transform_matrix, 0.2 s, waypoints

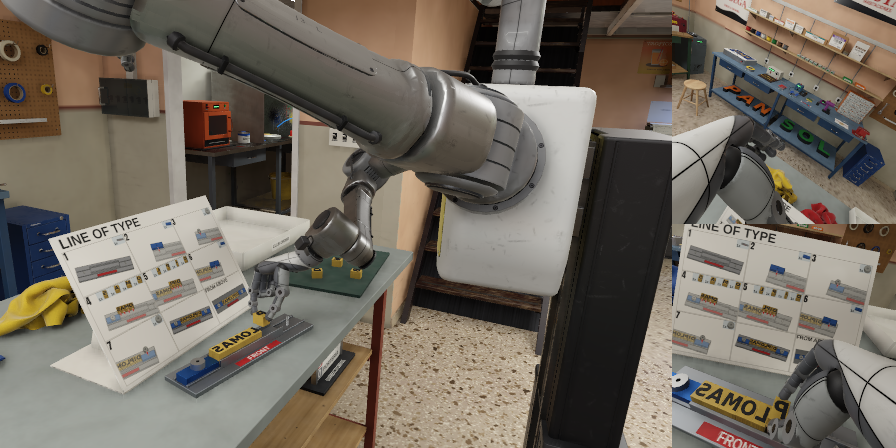R 494 -49 78, 12 39 -92, 96 -28 0, 14, tips 15 29 134, 16 70 136, 7 48 68, -11 47 60. L 583 101 588, 43 -70 -57, -80 -59 11, 104, tips 9 10 133, 25 -112 135, 6 -113 135, -11 -113 131. Base. Camera 59 791 542, 30 -91 -27, -94 -33 4
right matrix: 0.256 0.960 0.116 0.494 0.879 -0.281 0.386 -0.049 0.403 0.003 -0.915 0.078; gripper: 0.014; thumb: 0.015 0.029 0.134; index: 0.016 0.070 0.136; middle: 0.007 0.048 0.068; ring: -0.011 0.047 0.060
left matrix: 0.411 -0.802 0.435 0.583 -0.407 -0.588 -0.699 0.101 0.816 0.110 -0.567 0.588; gripper: 0.104; thumb: 0.009 0.010 0.133; index: 0.025 -0.112 0.135; middle: 0.006 -0.113 0.135; ring: -0.011 -0.113 0.131
base: 0.000 0.000 0.000

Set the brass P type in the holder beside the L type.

right matrix: 0.256 0.960 0.116 0.494 0.879 -0.281 0.385 -0.049 0.403 0.003 -0.915 0.078; gripper: 0.000; thumb: 0.015 0.043 0.131; index: 0.018 0.057 0.132; ring: -0.011 0.046 0.060
left matrix: 0.411 -0.802 0.435 0.582 -0.407 -0.588 -0.700 0.101 0.816 0.111 -0.567 0.588
